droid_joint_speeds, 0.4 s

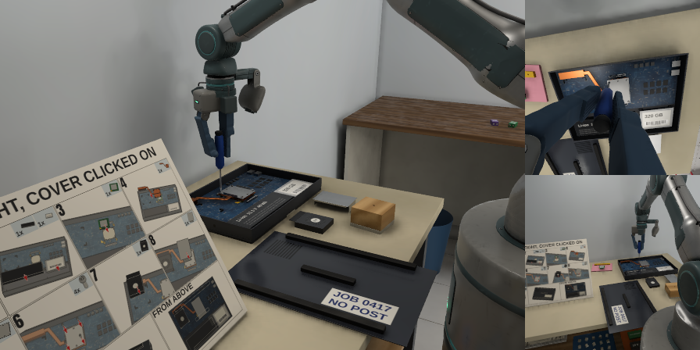R joints 3 49 69 0 62 -161, 715 -39 127, 0 0 -100, -38 -92 0, 20. Torso joints 161. Base. Camera 54 812 471, 51 -79 -35, -84 -54 -1

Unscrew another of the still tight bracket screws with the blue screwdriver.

[-0.01, -0.08, 0.14, 0.01, -0.07, 1.70, 1.00, 0.000, 0.000, 0.000, 0.000]
